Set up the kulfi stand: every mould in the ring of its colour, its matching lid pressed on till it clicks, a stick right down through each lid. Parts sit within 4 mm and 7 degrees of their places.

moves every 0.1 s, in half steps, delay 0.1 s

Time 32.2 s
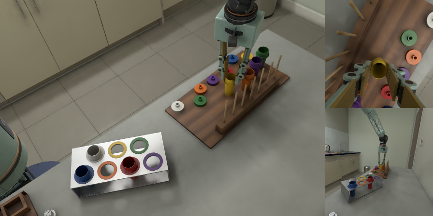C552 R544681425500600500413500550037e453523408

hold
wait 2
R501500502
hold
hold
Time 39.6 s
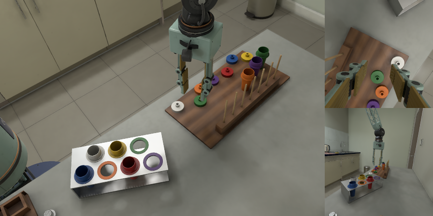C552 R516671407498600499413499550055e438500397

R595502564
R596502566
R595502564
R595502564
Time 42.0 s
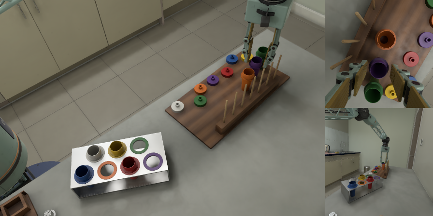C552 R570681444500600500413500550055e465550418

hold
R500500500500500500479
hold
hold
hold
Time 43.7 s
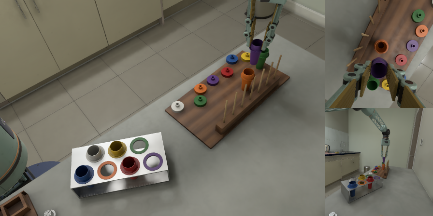C552 R562654436502600500413501550037e454525412

R423498422
R419500419
R419498419
R422500420
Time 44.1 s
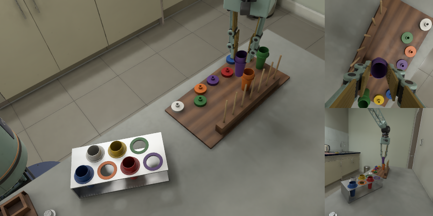C552 R545654419502600501413501550037e444508402

R422500420
R422500420
R420500421
R422500420
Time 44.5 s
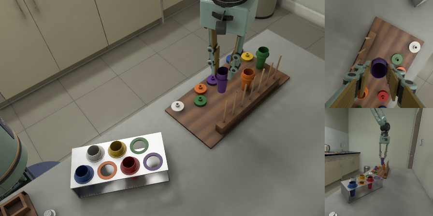C552 R529654402502600501413501550037e435496393

R422500420
R422500420
R422502420
R422500420
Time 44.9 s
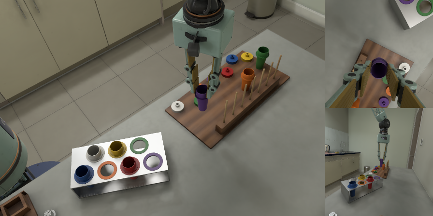C552 R512654385502600501413501550037e426487383

R422500420
R422500420
R422502420
R422502420
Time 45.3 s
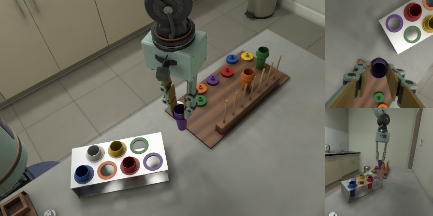C552 R495654368502600501413501550037e417480374

R424506421
R426512424
R443518442
R464518463
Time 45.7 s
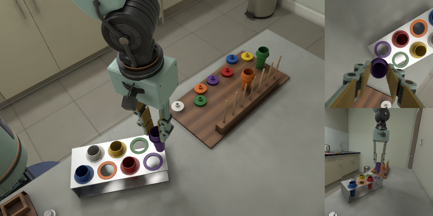C552 R480656353502600501413501550037e410476365

R485514481497500504500
hold
hold
hold
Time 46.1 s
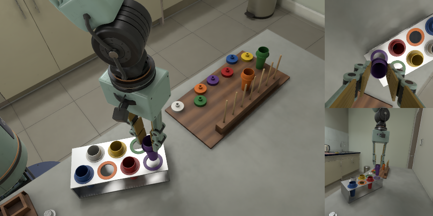C552 R477657350500600500413500550037e411476363

R498514496
R494532494
R496550493
R498560496
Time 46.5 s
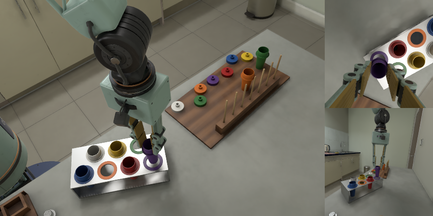C552 R477663349500600500413499550037e415479362

R500564500
R500560500
R500546500
R500532500
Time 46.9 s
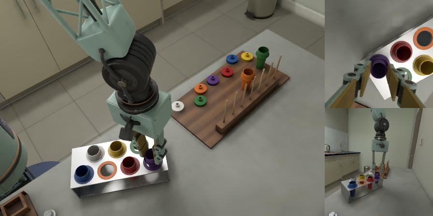C552 R477675349499600500413499550037e422485360

R500520500
R500514500
hold
hold
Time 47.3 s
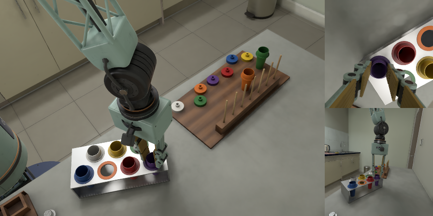C552 R477679349500600500413500550037e426489360

hold
R500502500
R500500500500500500512
hold
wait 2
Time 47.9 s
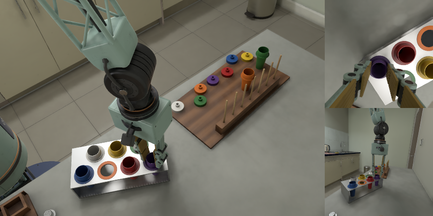C552 R477679349500600500413500550043e426489360

hold
hold
R500498500
R501478502
R507456508
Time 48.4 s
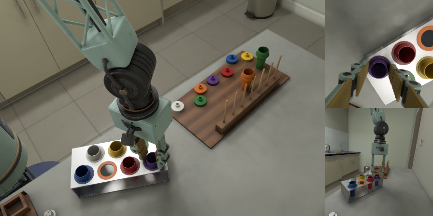C552 R477678349500600500413500550049e425488360

R530442529500498500500
R556444552
R570454569
R577462574500498500506
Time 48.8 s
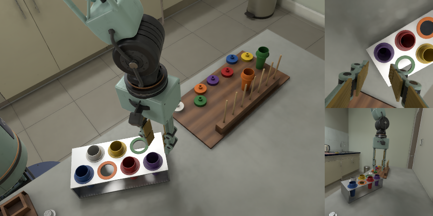C552 R487666359500600500413500549049e421484368

R581472577500496500500
R582478578
R581482581502498499500
R580486579504496498500
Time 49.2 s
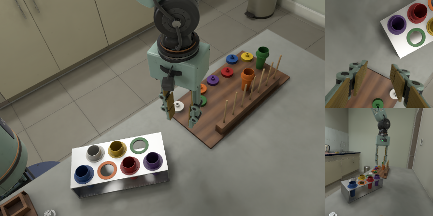C552 R504660375499600499412499547055e427487379

R582488578
R584492577503498496500
R583492580503498496500
R581494581503496496500
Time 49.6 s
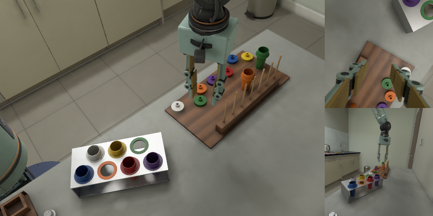C552 R519658390499600499411499546055e432493386

R583496580
R583500580503498496500
R583502580503498496500
R585504579
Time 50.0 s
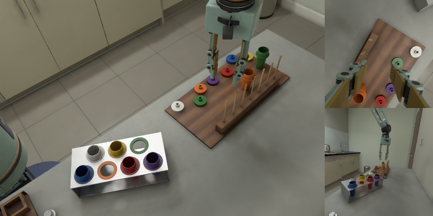C552 R539657409498600499410499544055e443506398

R582510578502498495500
R581522577502496495500
R573544571
R564562558503498496500
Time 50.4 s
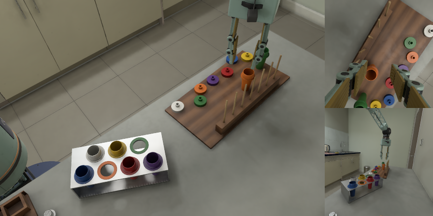C552 R555661425498600499409499542055e453522407

R541564537
R518552515
R504528503
hold
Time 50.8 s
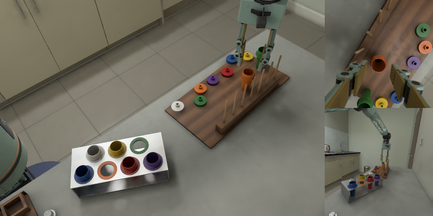C552 R560671430498600499409499542055e459532410

R500502500
hold
hold
hold
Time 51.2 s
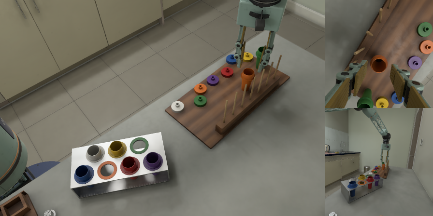C552 R560672430500600500409500542055e458532410

R499514498
R499530498
R502538499
R500534500
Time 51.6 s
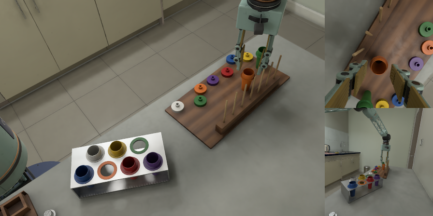C552 R560677430500600500409500542055e460534410

R500524500
R500516500
hold
hold
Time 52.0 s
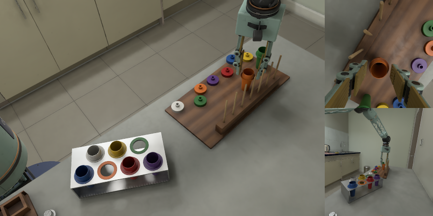C552 R560681430500600500409500542055e461536410

hold
R500500500500500500479
hold
hold
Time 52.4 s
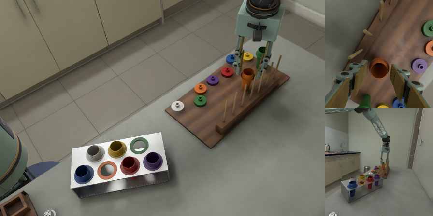C552 R560681430500600500409500542053e461536410

hold
hold
hold
hold
hold
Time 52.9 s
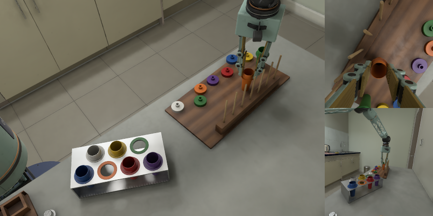C552 R560681430500600500409500542037e461536410

R500480500
R497456499
R486430492
R473422480
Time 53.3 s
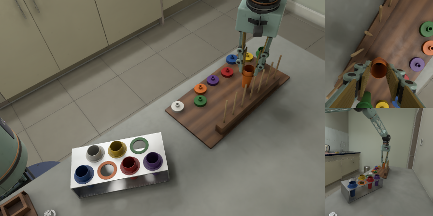C552 R560675430501600500409500542037e459533410

R449430462
R431444449
R417460441
R413468438
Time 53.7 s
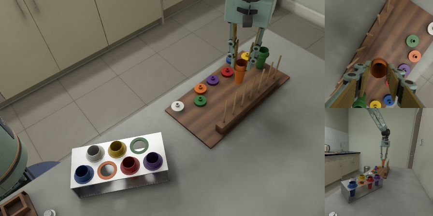C552 R548661421502600501409502542037e450516405

R413474438
R415478437
R413482434
R412486435
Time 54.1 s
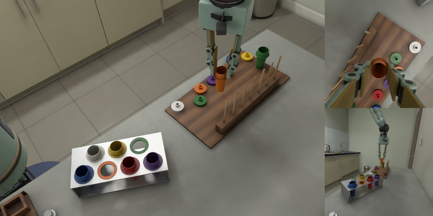C552 R528655406502600501409502542037e435496395

R412486435
R412488436
R412492436
R412494435
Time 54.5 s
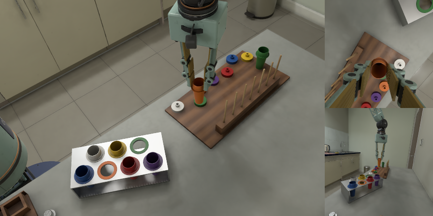C552 R509653393502600501409501542037e424485388

R412496435
R412498435
R412500435
R412500435
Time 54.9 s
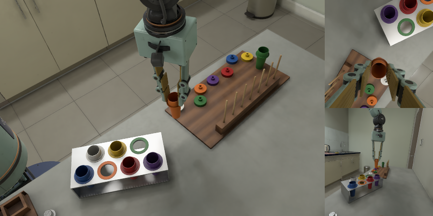C552 R490652379502600501409501542037e413477380

R412500436
R410500435
R412500436
R414500435
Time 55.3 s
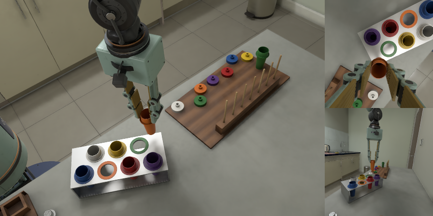C552 R471652365502600501409501542037e403470372

R412500436
R412502435
R412510436
R419518440
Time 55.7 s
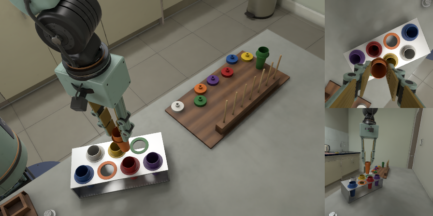C552 R453653352502600501409501542037e394466364

R442524457
R465526474
R484518488
hold
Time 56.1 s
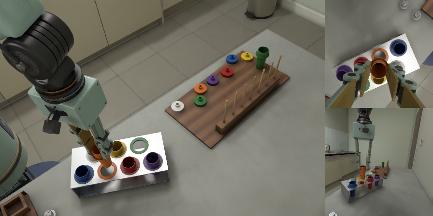C552 R444657345501600501409500542037e394466359

R500500500
hold
hold
hold
R500516496
